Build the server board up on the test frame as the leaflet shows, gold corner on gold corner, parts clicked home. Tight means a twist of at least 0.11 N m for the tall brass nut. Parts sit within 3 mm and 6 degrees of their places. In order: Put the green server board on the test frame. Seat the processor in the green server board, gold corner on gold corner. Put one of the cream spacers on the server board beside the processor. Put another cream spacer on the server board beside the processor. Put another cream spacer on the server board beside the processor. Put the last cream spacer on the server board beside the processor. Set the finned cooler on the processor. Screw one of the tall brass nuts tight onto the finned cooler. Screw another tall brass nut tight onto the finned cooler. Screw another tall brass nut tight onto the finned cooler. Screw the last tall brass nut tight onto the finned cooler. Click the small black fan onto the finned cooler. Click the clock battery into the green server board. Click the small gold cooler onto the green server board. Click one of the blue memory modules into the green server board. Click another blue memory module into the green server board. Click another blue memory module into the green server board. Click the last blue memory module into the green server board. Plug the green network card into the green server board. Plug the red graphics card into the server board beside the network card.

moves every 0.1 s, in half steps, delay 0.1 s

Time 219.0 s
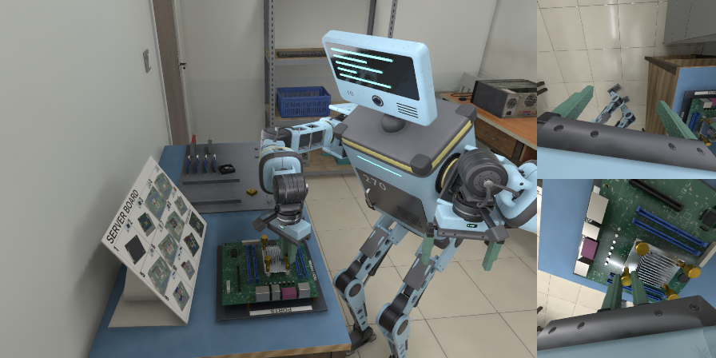C529 R513667442501600500447500585017e507618518 L599635399500600500401500516110e669613391

R500502500501612502500
R500502500501610502500
R500502500501610502500
R500502500501610502500
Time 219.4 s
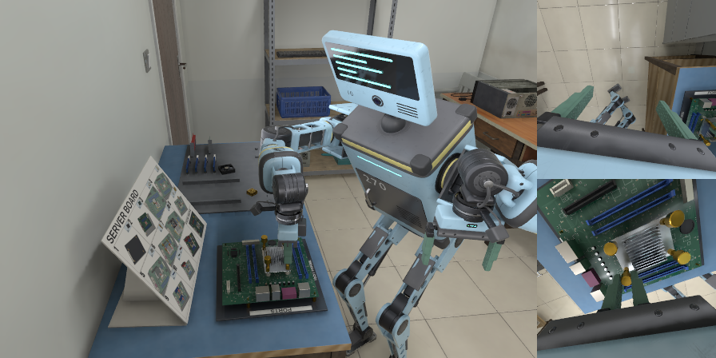C529 R513667442501600500528500596017e507617518 L599635399500600500401500516110e669613391

R500502500501608502500
R500502500501602502500
R500502500503586500500
R500502500503550500500
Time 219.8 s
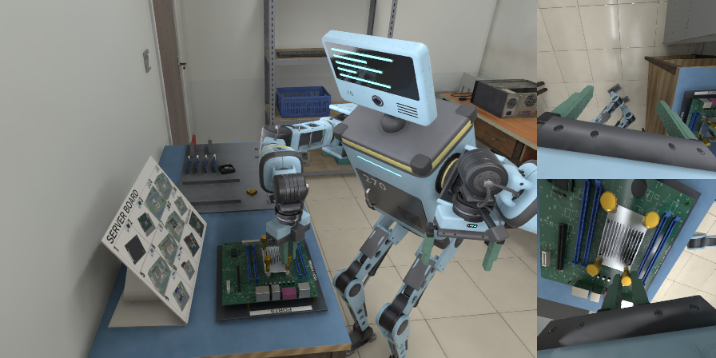C529 R513667442500600500586500552017e507616518 L599635399500600500401500516110e669613391

hold
R500502500500502500500
hold
hold
R500502500500498500510
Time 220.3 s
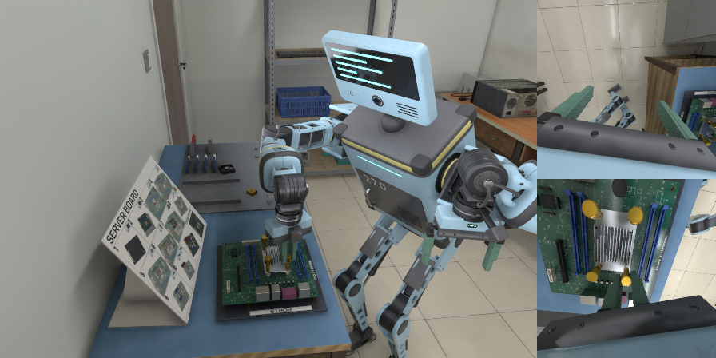C529 R513667442500600500590500545017e507616518 L599635399500600500401500516110e669613391

hold
hold
R500500500500500500500
R500500500500494500500
